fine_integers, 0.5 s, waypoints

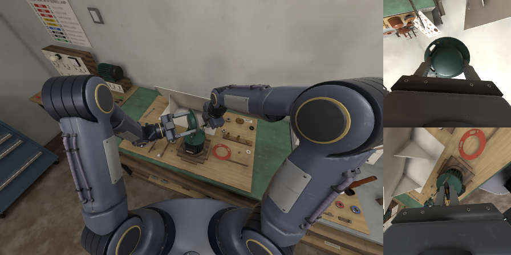R 482 -79 271, 26 12 -96, -90 -33 -29, 11. L 461 7 308, 35 -94 -1, 85 31 43, 75. Base. Head 0 52. Camera 49 0 792, 62 0 -79, 0 -100 0
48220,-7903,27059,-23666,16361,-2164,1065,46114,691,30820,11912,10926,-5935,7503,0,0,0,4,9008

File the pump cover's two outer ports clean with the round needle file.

47848,-8911,27451,-23579,16399,-2134,0,46042,528,30972,11023,11993,-7394,6509,2,4,0,1,9003
